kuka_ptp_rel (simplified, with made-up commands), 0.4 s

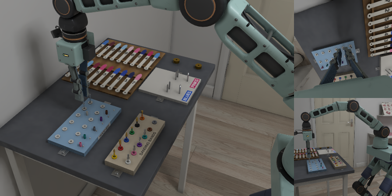R joints 10 50 -3 59 3 71 -3, 658 -125 79, 0 0 -100, -16 -99 0, 14. Torso joints 236. Base. Camera 272 603 686, 19 -77 -61, -96 -26 2

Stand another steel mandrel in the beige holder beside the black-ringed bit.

PTP_REL {A1 0.04, A2 1.06, A3 0.04, A4 1.10, A5 0.04, A6 -2.17, A7 -0.07}
